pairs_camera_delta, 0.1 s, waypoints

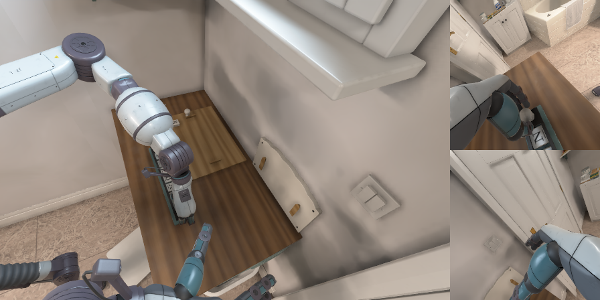R 18 200 398, 50 -31 81, 77 58 -25, 119, tips 21 -14 152, 30 130 154, 6 130 155. L -163 226 809, -20 45 87, -43 -84 33, 33, tips 21 -31 153, 34 -84 155, 9 -84 155. Base. Camera 855, 9 -62 -78

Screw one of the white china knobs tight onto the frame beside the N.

R: position x=+0 y=+0 z=+0 thumb thumb_x=+0 thumb_y=+0 thumb_z=+0 | L: position x=+1 y=+0 z=+1 rotation rx=+3.1 ry=-20.6 rz=-27.1 grip=+1 thumb thumb_x=-1 thumb_y=+1 thumb_z=+0 index index_x=+0 index_y=-1 index_z=+0 middle middle_x=+0 middle_y=-1 middle_z=+0 | base forward=+0 left=+0 turn_left=+0.0
